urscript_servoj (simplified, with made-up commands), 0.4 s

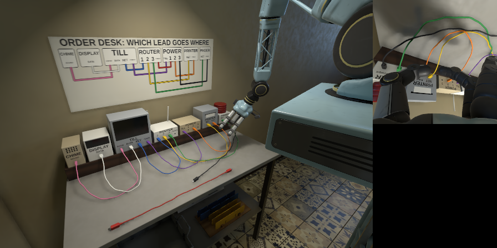R joints 38 55 -5 117 -75 -29 -68, 594 -322 936, 46 15 -88, -28 96 2, 16, tips 0 -21 158, 30 120 161, 0 18 160, -30 124 157. Torso joints 733. Base. Camera 67 530 1366, 68 -62 -40, -68 -73 -2
servoj([0.6587, 0.9555, -0.0805, 2.0354, -1.3126, -0.5020, -1.1919])
rq_move(229)
set_thumb([0.000, -0.021, 0.158])
set_index([0.030, 0.120, 0.161])
set_middle([0.000, 0.018, 0.160])
set_ring([-0.030, 0.124, 0.157])
set_torso([0.733])
set_base([0.000, 0.000, 0.0000])

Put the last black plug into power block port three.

servoj([0.6299, 0.9497, -0.0613, 2.0713, -1.5260, -0.5359, -1.2555])
rq_move(228)
set_index([0.030, 0.123, 0.158])
set_base([0.000, 0.000, 0.0001])
